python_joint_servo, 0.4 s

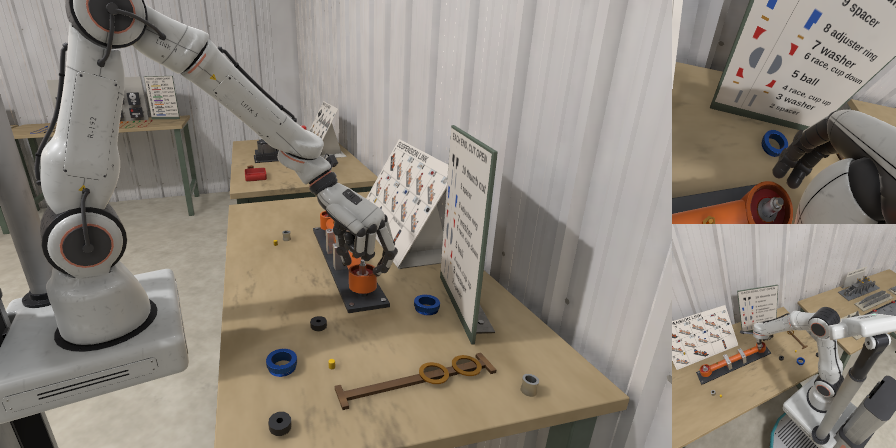R joints -11 11 123 -66 44 93, 590 0 100, 3 4 -100, 63 -78 -1, 60, tips 21 26 176, 34 107 178, 9 107 178, -14 58 89, -30 56 80. Torso joints 529. Base. Camera 201 -772 549, 36 85 -38, 92 -40 -3
arm.servo_j([-0.189, 0.196, 2.146, -1.157, 0.776, 1.628])
arm.gripper.move(0.060)
arm.move_thumb(0.021, 0.026, 0.176)
arm.move_index(0.034, 0.107, 0.178)
arm.move_middle(0.009, 0.107, 0.178)
arm.move_ring(-0.014, 0.058, 0.089)
arm.move_little(-0.030, 0.056, 0.080)
torso.move(0.529)
base.move(0.000, 0.000, 0.000)

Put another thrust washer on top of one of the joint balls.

arm.servo_j([-0.158, 0.142, 2.117, -1.087, 0.846, 1.508])
arm.gripper.move(0.061)
arm.move_thumb(0.021, 0.025, 0.176)
arm.move_middle(0.008, 0.107, 0.178)
arm.move_ring(-0.014, 0.057, 0.093)
arm.move_little(-0.031, 0.056, 0.084)
